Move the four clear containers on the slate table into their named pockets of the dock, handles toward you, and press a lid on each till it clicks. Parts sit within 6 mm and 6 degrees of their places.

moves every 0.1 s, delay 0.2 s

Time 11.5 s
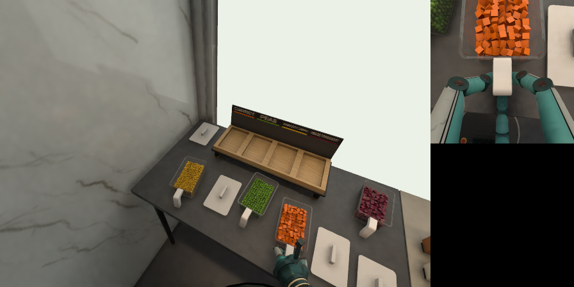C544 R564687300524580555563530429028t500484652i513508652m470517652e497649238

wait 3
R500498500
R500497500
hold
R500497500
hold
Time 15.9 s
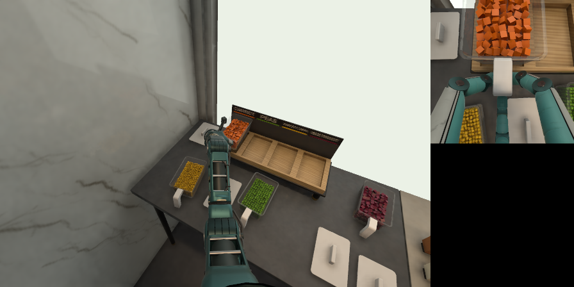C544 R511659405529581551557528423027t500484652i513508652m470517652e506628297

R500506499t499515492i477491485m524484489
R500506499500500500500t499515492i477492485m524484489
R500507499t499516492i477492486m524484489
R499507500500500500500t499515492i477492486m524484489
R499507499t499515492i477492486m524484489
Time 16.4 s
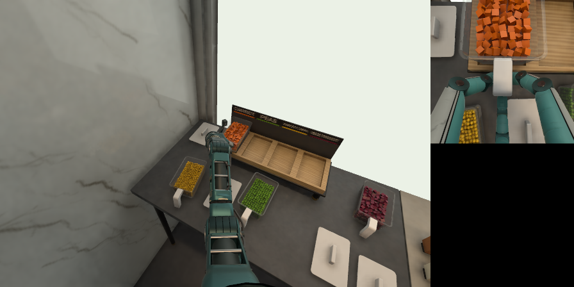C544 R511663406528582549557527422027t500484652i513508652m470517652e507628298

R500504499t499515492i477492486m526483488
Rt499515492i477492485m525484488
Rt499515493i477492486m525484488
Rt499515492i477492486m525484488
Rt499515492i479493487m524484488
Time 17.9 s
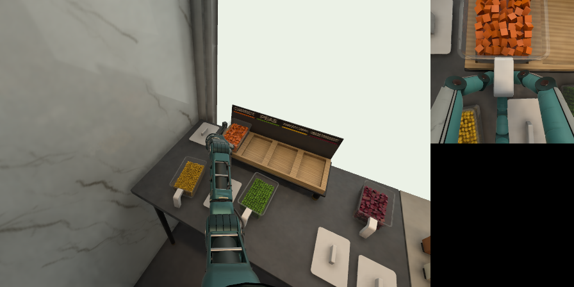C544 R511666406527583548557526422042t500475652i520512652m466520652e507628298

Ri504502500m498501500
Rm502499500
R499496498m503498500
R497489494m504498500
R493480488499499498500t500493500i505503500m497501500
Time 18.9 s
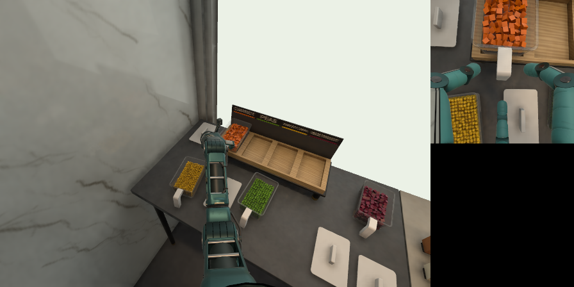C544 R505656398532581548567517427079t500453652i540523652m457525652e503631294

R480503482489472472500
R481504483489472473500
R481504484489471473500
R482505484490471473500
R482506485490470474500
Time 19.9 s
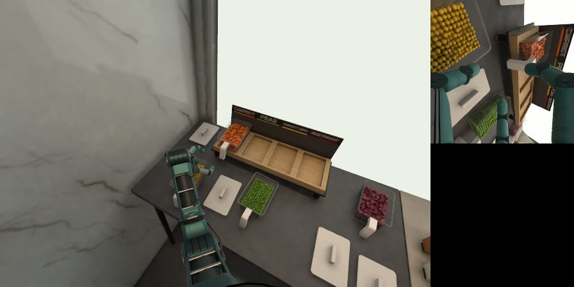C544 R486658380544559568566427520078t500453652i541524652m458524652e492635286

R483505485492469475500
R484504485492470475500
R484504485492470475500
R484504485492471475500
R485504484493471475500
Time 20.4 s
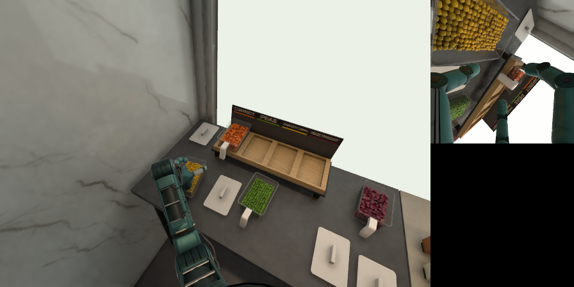C544 R478660374530553580514415551078t500453652i541524652m458524652e490637281

R485504484493471474500
R485505483492472474500
R484505483492473473500
R484506482491473473500
R485506481490473471500
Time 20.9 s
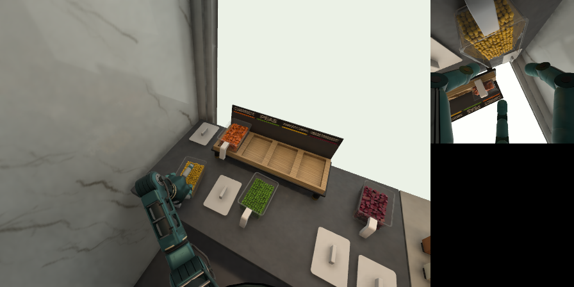C544 R469663365510555583444434551078t500453652i541524652m458524652e487641273

R486506480489474471500
R487507479488476471500
R489508480488479470500
R491510482488480469500
R493511486489483471500
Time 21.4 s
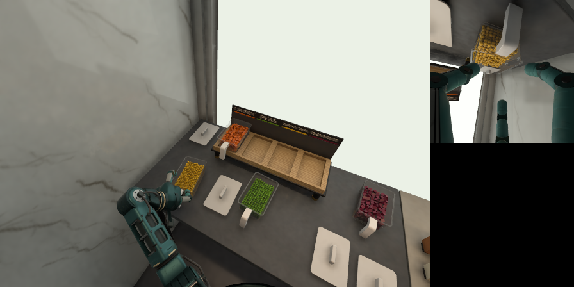C544 R462666354505567574404482522078t500453652i541524652m458524652e484641268

R496513489490485474500
R499514493492489479500
R501513497495492485500
R501509500497496492500
R500505501499498497500
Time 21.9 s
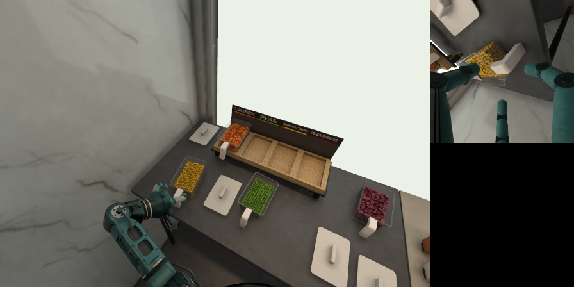C544 R460673348519574564404529496078t500453652i541524652m458524652e481641266

hold
R500500500500500500500
hold
R501502501
R501507504
R502512508
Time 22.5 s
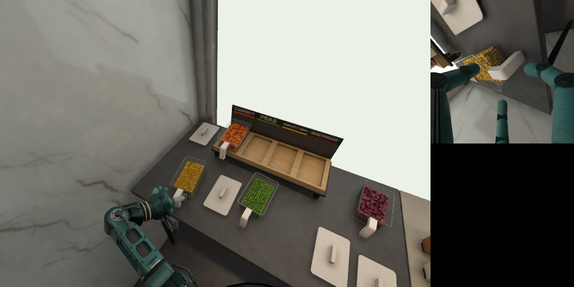C544 R460675348521574564406533492078t500453652i541524652m458524652e480641266

R502515511
R503516512499500500500t500505500i496498500m504497500
R503517511
R503516509t500505500i496498500m504497500
R503513507t500505500i496498500m504497500
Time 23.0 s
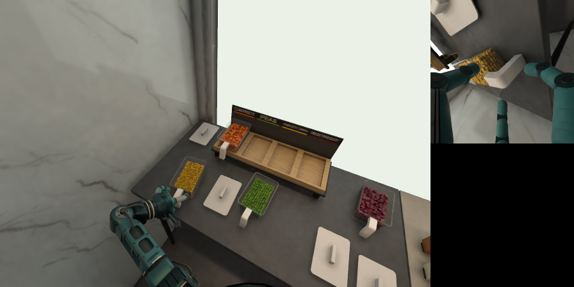C544 R461681353521575563406533492074t500455652i539523652m460523653e479639270

R503509504t500505500i496498500m504497500
R501504502t500505500i496498500m504497500
Rt500505500i496498500m504497500
Rt500505500i501500500m505497500
Rt500505500m505497500
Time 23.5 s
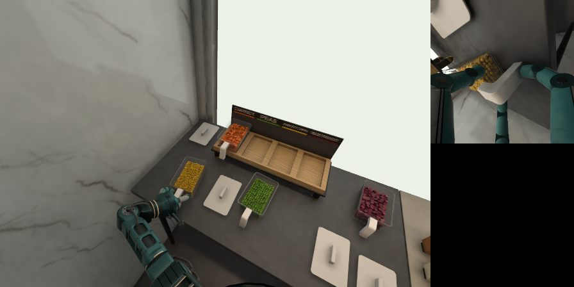C544 R462686356521575563406533492061t500463652i535520652m466519653e479638271

Rt500505500m505497500
Rt500505500m505497500
Rt500505500m505497500
Rt500505500m505497500
Rt500505500m505497500
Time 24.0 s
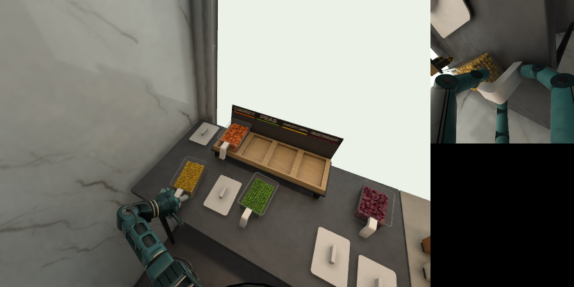C544 R462686356521575563406533492052t500470652i536521652m473516653e479638271

Rt500505500m505497500
Rt500505500m505497500
Rt500505500m505497500
Rt500505500m505497500
Rt500505500m505497500
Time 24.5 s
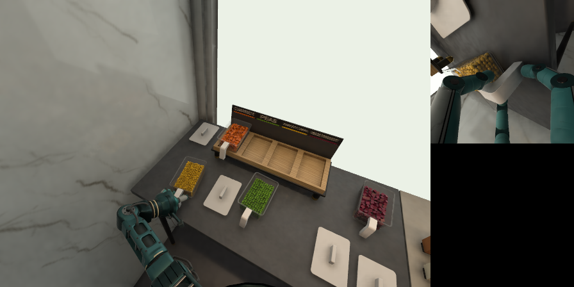C544 R462686356521575563406533492040t500478652i536521652m481511653e479638271

Rt500499499m505497499
Rt500499499m506497499
Rm506496499
Rm506497499
Rm506496499
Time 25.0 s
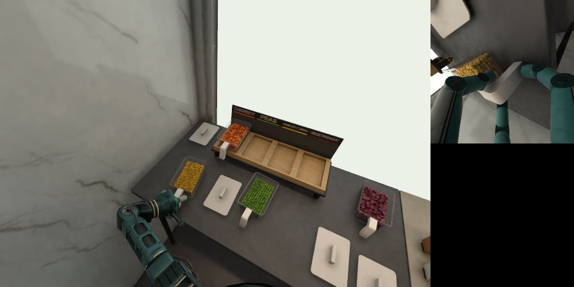C544 R462686356521575563406533492036t500479652i536521652m486508654e479638271

Rt500503499i495497500m506496497
Rt500511495i485491496m515491490
Rt500518492i477486492m523487484
Rt500519490i475485490m524486482
Rt500517491i475485490
hold
Rt500515492i476486491
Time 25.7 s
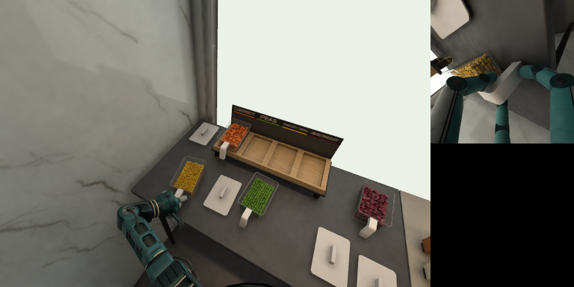C544 R462687355521576562406533492029t500483651i533519651m489507652e479638271

R499497500
hold
hold
hold
R501490499
R501479500
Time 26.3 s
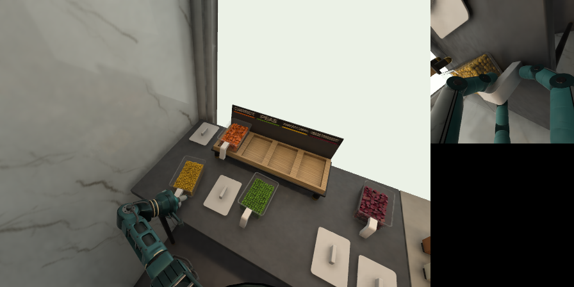C544 R462687356521576562406533492029t500483651i533519651m489507652e478638272

R505464502502498499500
R510454505502495499500
R519445508502492500500
R525440510503490499500i479487492
R533440511504489499500
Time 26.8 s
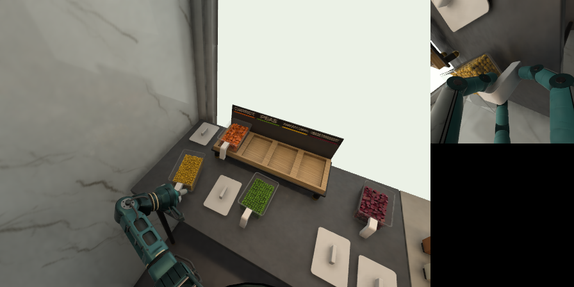C544 R464674357519576562406533488028t500483651i532518651m489507652e481639270

R539443512505490498500
R546450511505494498500
R553458510505499498500
R560470510503505499500
R564481510501509500500
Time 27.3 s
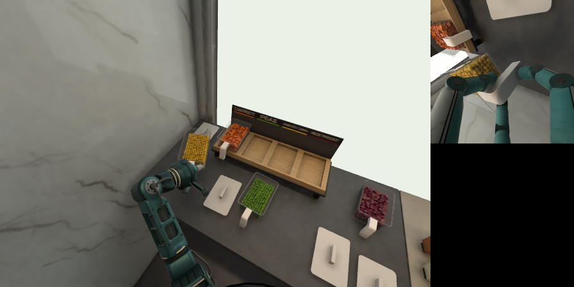C544 R481646363509575566410534474028t500483651i532518651m489506652e490642271

R566489510501511501500
R566495508501512501500
R566500507502513501500
R566504506502513500500
R566509506501512499500
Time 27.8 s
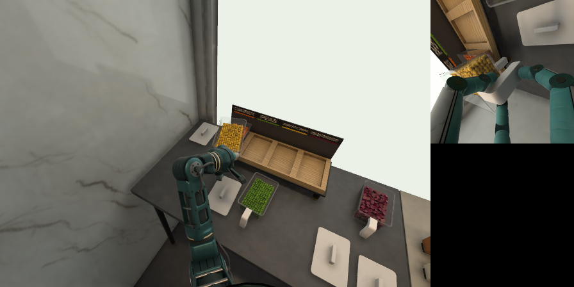C544 R517638368518576562406533488028t500483651i532518651m489506652e501640280

R565513506501510499500
R562518506501508499500
R559522505501507499500
R548524504501505499500
R537523503502503499500
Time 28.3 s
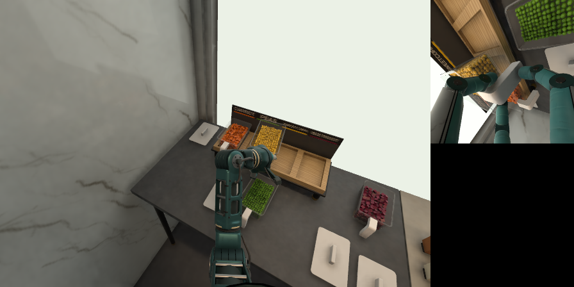C544 R551645372529577557405532504028t500483651i532518651m489506652e513638283

R523519502502502499500
R512514501
R504507501
hold
hold
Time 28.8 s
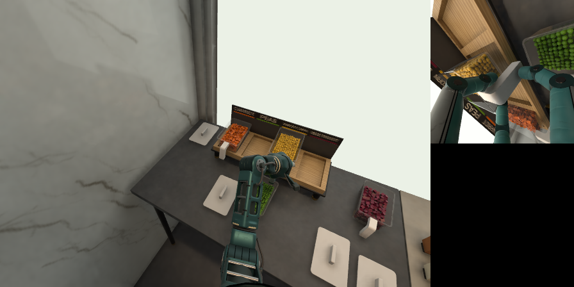C544 R566656374531578555406532509028t500483651i532518651m489506652e517638282

R499497499503500499500
hold
R499498499503500499500
Rm523486483
Rm523486483
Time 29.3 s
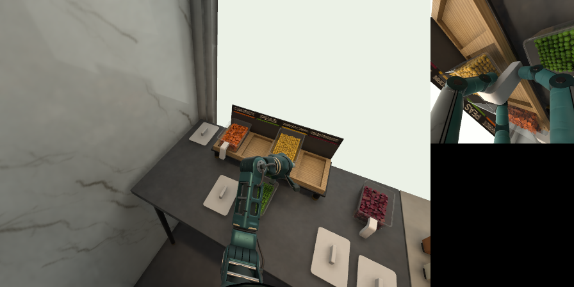C544 R566656374531577556406532509028t500483651i532518651m489506652e517638282

Rm523485483
Rm523485483
R500499499502500498500m523485483
R500500498m523485483
R500500498502500499500m522485483
Rm522485483
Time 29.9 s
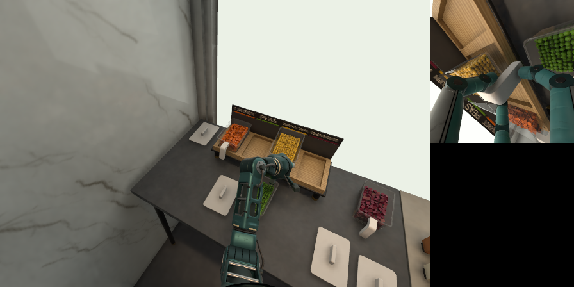C544 R566656374532576556406533509028t500483651i532518651m489506652e517639281

Rm522485483
Rm522485483
R500499500m522485483
R500500501501501500500m522485483
R501502502500502501500m522485483
R501502503499502502500m522485483
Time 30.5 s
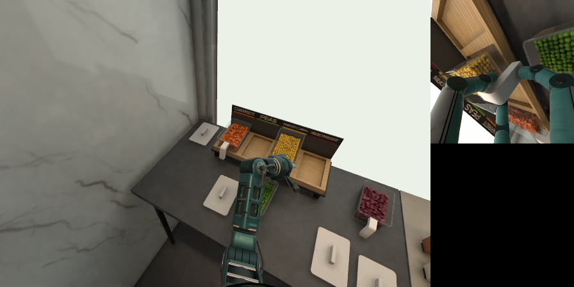C544 R566657374532576556406532509028t500483651i532518651m489506652e517639281

R501504502m522485483
R501505501500501500500m522485483
R500507499m522485483
R499506499501500500500m522485483
R499507499m522485483
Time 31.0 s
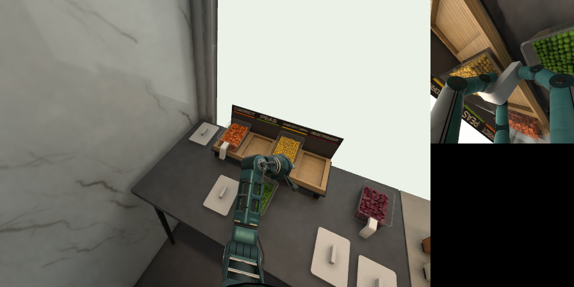C544 R567660375531580552405530511028t500483651i532518651m489506652e518637284

R500508499500500500500m522485483
R500507499m522485483
R500506499m522485483
R499504499501500499500m522485483
Ri479488493m522485484
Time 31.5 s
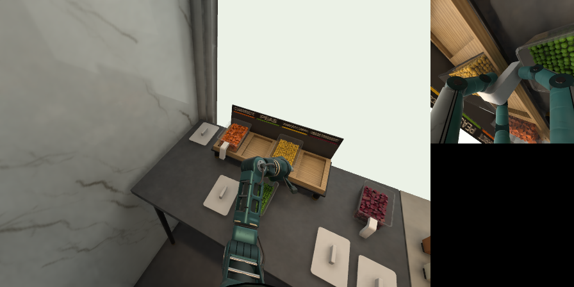C544 R566664375530581551405529510028t500483651i532518651m489506652e518637284

Ri480489493m522485483
Rm522484483
Rm522484483
R500501500499500501500t500508497i490494498m512492493
Rt500499500i499500500m501500500
Ri501501500m499500500
Rt500498500i502501500m499501500
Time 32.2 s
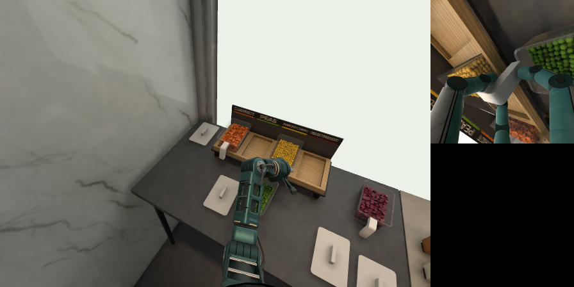C544 R566665375529581550405528510027t500483651i531518651m489506652e518637285

Rt500498500i503502500m499501499
Rt500497500i503502500m498501499
Rt500488501i508505501m488507500
R500499499t500483501i513507501m476514499
Rt500480501i515509501m476514500
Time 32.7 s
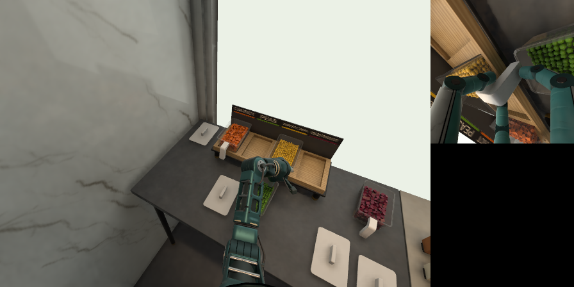C544 R566666375529582550405528510033t500480651i533519651m486508652e518637285

Ri510506501m485509500
Ri504502500
Ri499500500
R499497498t500499500i497498500
R496491494i497498500
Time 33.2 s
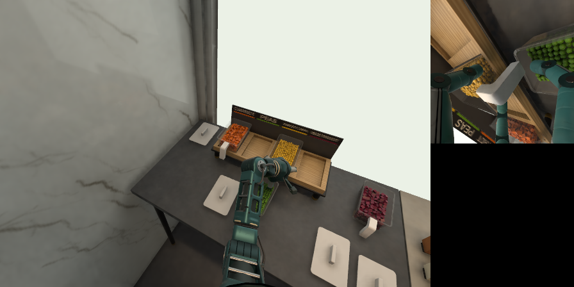C544 R567665375529581550405528510078t500457652i548528652m462522652e518637285

R495482488i496498500
R495473481501500500500i496498500
R506472474502501501500t500499500i496498500
R524478469502502502500i496497500
R542488465i496498500
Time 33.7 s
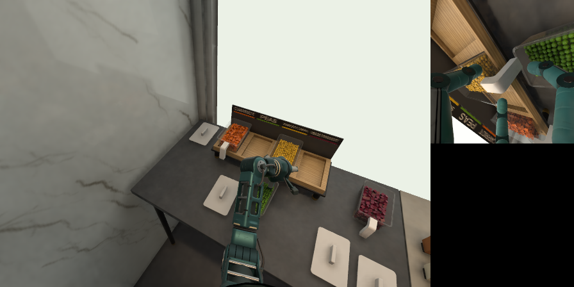C544 R565657369529581551405528510075t500457652i544525652m462522652e518639281

R553498464499501501500i497498500
R557506464497501500500
R559509464497501499500
R558512464497501498500
R558513463498501498500
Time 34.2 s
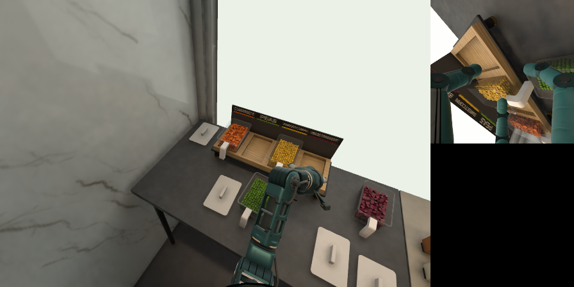C544 R585654353529582550404526512072t500456652i539523652m462522652e525641274

R558515463499501498500
R559516463500501498500
R558517463500502498500
R557518464502503498500
R551519469503503498500
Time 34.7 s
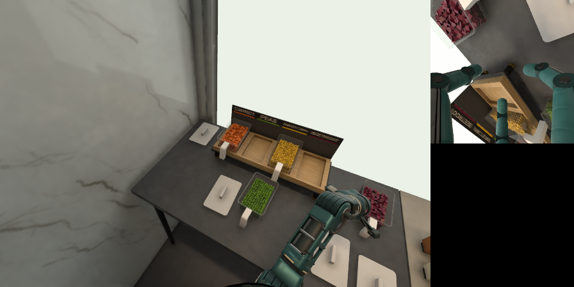C544 R619662333531582547405529512072t500456652i539523652m462522652e538640266

R543521476503503498500
R533519485502503499500
R522516493502502499500
R512510498
R504505500
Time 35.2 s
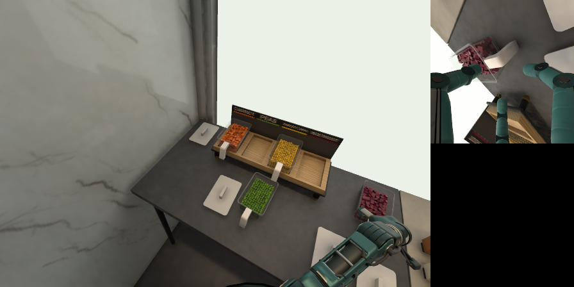C544 R641672320535580549406530518072t500456652i539523652m462522652e548637263

hold
R499500501
hold
R501503501500501500500
R503507504
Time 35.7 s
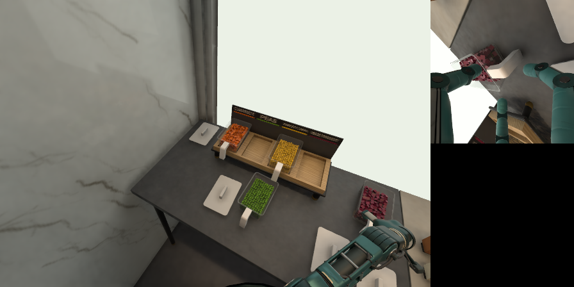C544 R643674320536579549407531519072t500456652i539523652m462522652e548636263

R504512507
R505516508500501500500
R506519508t500505500i496498500m504498500
R507518509
R506517508501500499500t500505500i496498500m504498500
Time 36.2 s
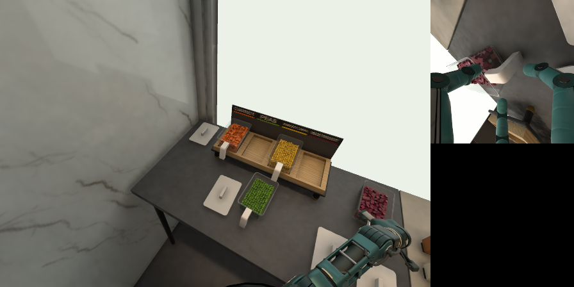C544 R645678322536579549407530520072t500456652i539523652m462522652e550635265

R504513506t500505500i496498500m504498500
R502510504500500500500t500505500i496498500m504498500
Rt500505500i496498500m504498500
Rt500505500i499500500m504498500
Rt500505500m504498500
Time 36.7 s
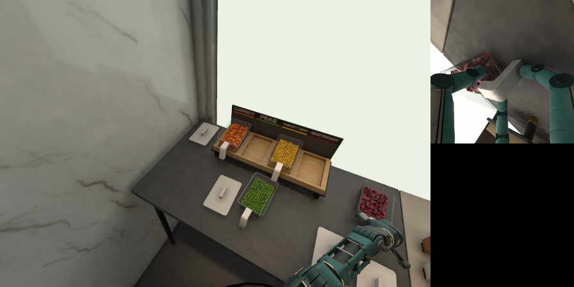C544 R647686325537579549407531520059t500464652i534519652m468519652e554631268

Rt500505500m504498500
Rt500505500m504498500
Rt500505500m504498500
Rt500505500m504498500
Rt500505500m504498500
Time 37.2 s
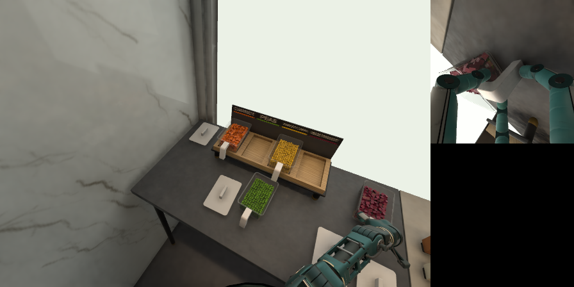C544 R647686326537579549407531520048t500472652i534519652m474515652e554631268

Rt500505500m504498500
Rt500505500m504498500
Rt500499500m504498500
Rm504498500
Rm504498500
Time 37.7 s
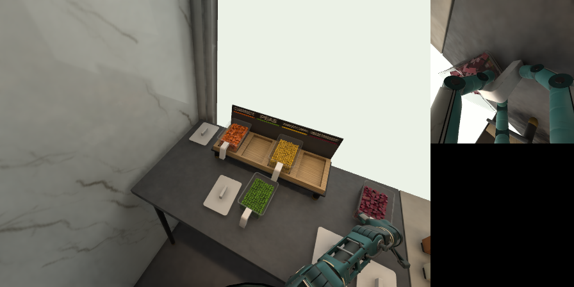C544 R647686326537579549407531520040t500478653i533519652m479512652e554631268

Rm504498500
Rm504498500
Rm504498500
Rm504498500
Rm505497500
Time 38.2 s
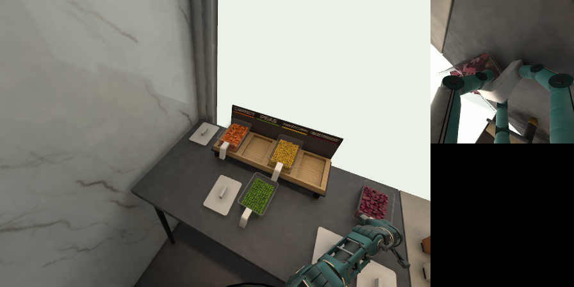C544 R647686326537579549407531520036t500476653i533519652m485508653e554631268

Rm505497500
Rm506497499
Rm506496499
Rm505497499
Rt500508497i490494497m511494493
Rt500515494i481489494m519489487
Rt500520490i474485489m525486481
Rt500518491
Rt500516492
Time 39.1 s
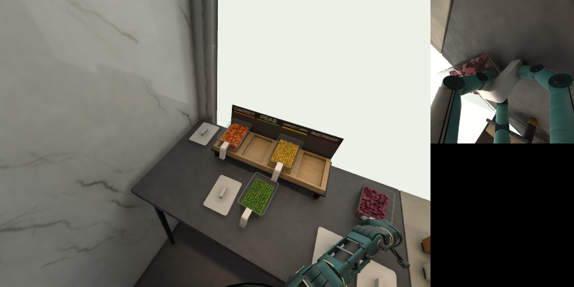C544 R647686325537579549407531520031t500478652i532519652m490506653e554631268

R500497501t500514494
Rm524486482
Rm524487482
hold
R500496500
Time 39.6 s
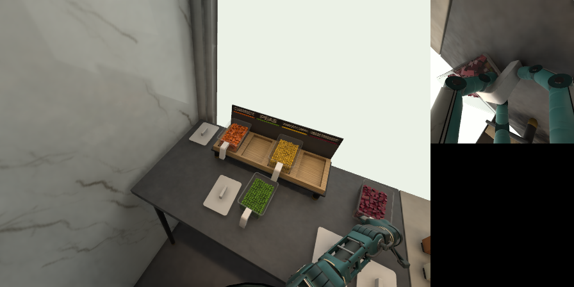C544 R647687326536580548407530520027t500482651i531518651m490506652e555630268

R500491500
R499483500t500513493i476487490m524487482
R493470502i476487491m525487482
R484458505502501499500i476488491m525488482
R470449511502502498500i476488491m525488482
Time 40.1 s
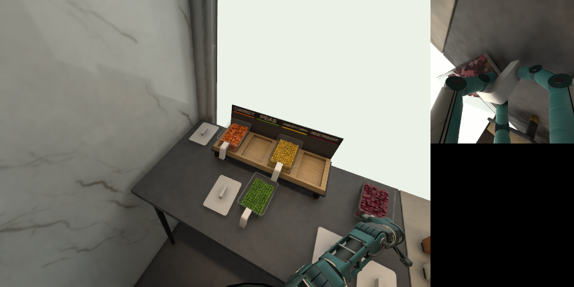C544 R647681326536580548407530520027t500482651i531518651m490506653e553632268

R459447516i476488491m525488483
R451450519i476488491m525488482
R447456522i476488491m525488482
R444467526502498499500i475488490m525488482
R443475531502496500500i476488491m525488482
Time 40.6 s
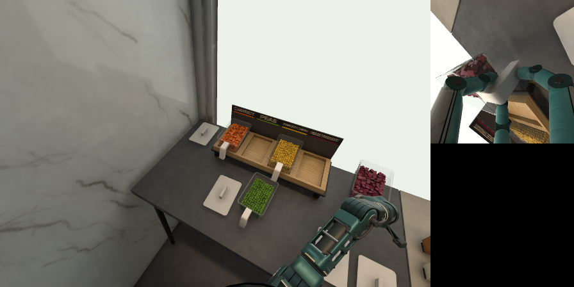C544 R629659333538580547407531522027t500482651i531518651m490506652e544637269

R446486534501493500500i475488490m525488482
R451494536501492499500i475489491m525489482
R458504535501493499500t500512494i475489490m526489482
R467508531502494499500i475489491m526489482
R478510522502496500500i474489490m526489482
